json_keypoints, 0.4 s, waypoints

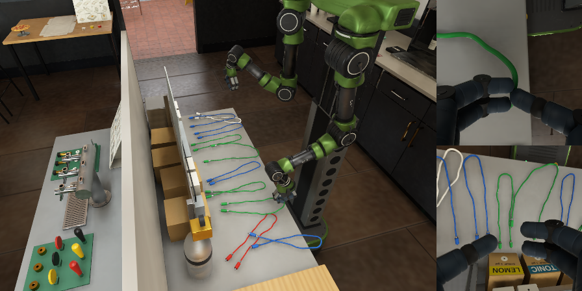R 310 -417 351, 0 18 -98, -19 97 18, 23, tips 0 -21 129, 12 20 130, -12 20 131. L 232 239 54, 1 0 -100, -98 21 -1, 0, tips 0 10 128, 12 -4 130, -12 -5 130. Base. Camera 761 1021 1229, -18 -73 -66, -97 26 -2
{"right": {"points": [309.7, -438.9, 469.2, 313.8, -437.8, 347.4, 305.7, -396.1, 355.1], "thumb": [0.0, -20.5, 129.4], "index": [11.5, 19.6, 130.2], "middle": [-11.5, 19.7, 131.0]}, "left": {"points": [230.6, 239.2, 174.3, 222.3, 241.4, 54.2, 241.8, 237.2, 54.5], "thumb": [0.0, 9.5, 127.9], "index": [11.5, -4.1, 130.2], "middle": [-11.5, -4.6, 130.4]}, "base": [0.0, 0.0, 0.000]}

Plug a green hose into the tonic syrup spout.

{"right": {"points": [309.4, -438.7, 469.3, 313.3, -437.8, 347.5, 305.2, -396.1, 355.2], "thumb": [0.0, -20.9, 129.4], "index": [11.5, 19.7, 130.2], "middle": [-11.5, 19.9, 131.1]}, "left": {"points": [214.3, 242.0, 136.2, 205.2, 244.8, 16.2, 224.7, 240.6, 16.2], "thumb": [0.0, 3.4, 124.1], "index": [11.5, 0.9, 127.2], "middle": [-11.5, 0.5, 126.9]}, "base": [0.1, 0.0, 0.000]}
